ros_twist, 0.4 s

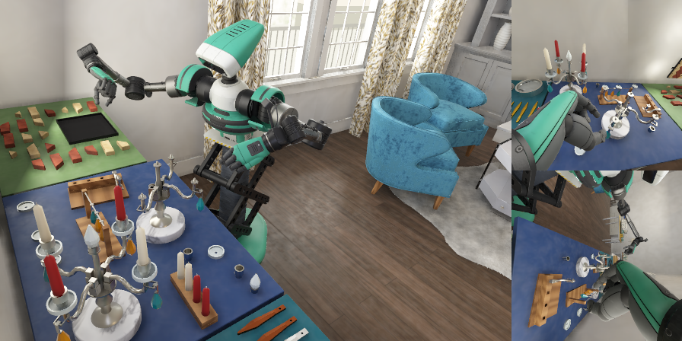R 499 -303 318, 58 27 -77, -40 92 2, 14, tips 15 26 124, 15 67 126, 6 43 74, -10 41 66, -21 39 59. L 551 369 342, -13 -68 -72, -98 19 0, 14, tips 15 -26 124, 16 -68 126, 6 -43 74, -10 -40 66, -21 -39 59. Base. Camera 1312 919 891, -73 -43 -52, -55 83 9

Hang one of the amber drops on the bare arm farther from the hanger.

right_twist: {linear: {x: 0.000, y: 0.001, z: 0.000}, angular: {x: 0.00, y: 0.00, z: 0.00}}
right_gripper: {position: 0.014}
right_thumb: {thumb_x: 0.000, thumb_y: 0.000, thumb_z: 0.000}
right_index: {index_x: 0.000, index_y: 0.000, index_z: 0.000}
right_middle: {middle_x: 0.000, middle_y: 0.000, middle_z: 0.000}
right_ring: {ring_x: 0.000, ring_y: 0.000, ring_z: 0.000}
right_little: {little_x: 0.000, little_y: 0.000, little_z: 0.000}
left_twist: {linear: {x: 0.000, y: 0.001, z: 0.000}, angular: {x: 0.00, y: 0.00, z: 0.00}}
left_gripper: {position: 0.015}
left_thumb: {thumb_x: 0.000, thumb_y: 0.000, thumb_z: 0.000}
left_index: {index_x: 0.000, index_y: 0.000, index_z: 0.000}
left_middle: {middle_x: 0.000, middle_y: 0.000, middle_z: 0.000}
left_ring: {ring_x: 0.000, ring_y: 0.000, ring_z: 0.000}
left_little: {little_x: 0.000, little_y: 0.000, little_z: 0.000}
cmd_vel: {linear: {x: -0.024, y: 0.205}, angular: {z: 0.004}}
